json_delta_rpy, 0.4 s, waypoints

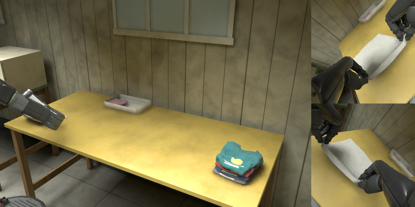R 366 -60 69, -2 2 -100, 97 25 -1, 0, tips 15 36 125, 21 50 126, 3 49 125, -13 47 122, -27 49 110. L 367 131 70, -2 -1 -100, -97 23 2, 0, tips 15 -37 125, 22 -50 126, 6 -50 125, -12 -47 121, -27 -49 110. Base. Camera -735 -1627 905, 78 48 -39, 52 -85 -2

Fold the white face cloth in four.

{"right": {"position": {"x": 26.2, "y": -1.9, "z": 16.8}, "rotation": {"roll": 0.1, "pitch": 4.4, "yaw": 0.0}, "thumb": {"thumb_x": 6.2, "thumb_y": 45.8, "thumb_z": -26.6}, "index": {"index_x": -3.5, "index_y": -26.0, "index_z": -13.8}, "middle": {"middle_x": 1.8, "middle_y": -12.1, "middle_z": -6.9}, "ring": {"ring_x": 0.0, "ring_y": -0.1, "ring_z": 0.0}, "little": {"little_x": 0.2, "little_y": 0.8, "little_z": 0.0}}, "left": {"position": {"x": 27.5, "y": -1.4, "z": 16.4}, "rotation": {"roll": -0.4, "pitch": 4.5, "yaw": -0.1}, "thumb": {"thumb_x": 6.6, "thumb_y": -45.3, "thumb_z": -26.4}, "index": {"index_x": -4.8, "index_y": 25.6, "index_z": -13.6}, "middle": {"middle_x": -1.6, "middle_y": 12.0, "middle_z": -6.2}, "ring": {"ring_x": 0.0, "ring_y": 0.2, "ring_z": -0.1}, "little": {"little_x": 0.1, "little_y": 0.0, "little_z": 0.0}}, "base": {"forward": -0.1, "left": 0.0, "turn_left": 0.0}}
